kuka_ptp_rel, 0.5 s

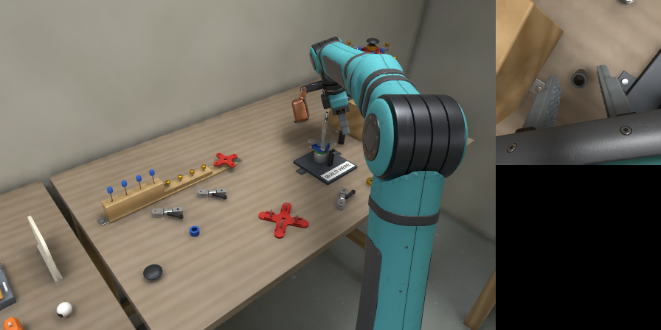R joints 39 13 90 -20 80 -80, 571 -513 912, -25 -24 -94, -70 71 0, 41. Camera 0 378 1499, 60 -54 -59, -66 -76 2

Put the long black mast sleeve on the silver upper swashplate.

PTP_REL {A1 -0.05, A2 0.32, A3 1.21, A4 -0.11, A5 -1.43, A6 0.59}
